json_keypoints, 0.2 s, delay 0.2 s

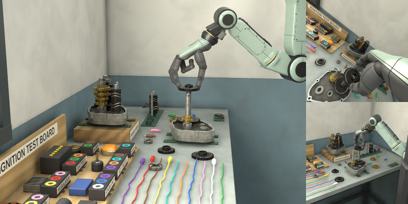R 357 288 202, -1 3 -100, 88 47 0, 53, tips 18 22 149, 31 92 150, 9 95 150, -14 51 67. Base. Camera -442 1618 457, 57 -79 -21, -81 -58 0
{"arm": {"points": [358.7, 284.9, 322.4, 325.1, 270.7, 202.4, 389.5, 305.2, 202.6], "thumb": [18.1, 21.6, 148.5], "index": [31.3, 92.1, 149.9], "middle": [8.6, 95.3, 149.6], "ring": [-13.6, 51.1, 67.2]}, "base": [0.0, 0.0, 0.000]}

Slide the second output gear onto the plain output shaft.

{"arm": {"points": [358.9, 285.0, 313.1, 331.8, 274.3, 193.0, 383.4, 301.9, 193.2], "thumb": [23.6, 65.5, 133.3], "index": [28.8, 71.7, 145.6], "middle": [7.7, 71.0, 142.3], "ring": [-13.6, 51.2, 67.1]}, "base": [-0.2, 0.0, 0.000]}
